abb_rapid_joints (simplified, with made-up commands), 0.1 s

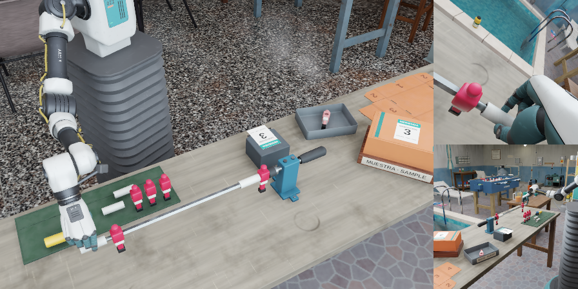R joints 37 32 61 23 -64 6, 580 -534 124, 0 1 -100, 94 -35 0, 9, tips 15 30 124, 15 62 126, 7 45 63, -10 43 56, -22 42 51. Torso joints 387. Base. Camera 1281 -770 1060, -52 53 -67, 73 68 -2
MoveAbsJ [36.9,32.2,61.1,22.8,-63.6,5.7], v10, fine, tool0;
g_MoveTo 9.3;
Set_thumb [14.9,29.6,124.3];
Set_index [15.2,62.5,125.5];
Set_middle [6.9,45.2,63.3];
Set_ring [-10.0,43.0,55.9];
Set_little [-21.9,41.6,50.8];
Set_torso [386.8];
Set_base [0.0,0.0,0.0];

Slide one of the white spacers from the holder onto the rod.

MoveAbsJ [36.9,30.6,62.2,20.9,-64.3,6.9], v100, fine, tool0;
g_MoveTo 0.0;
Set_thumb [16.0,44.1,120.3];
Set_index [17.3,49.0,121.2];
Set_middle [6.8,44.7,63.5];
Set_ring [-10.3,42.4,56.1];
Set_little [-21.5,41.7,50.8];
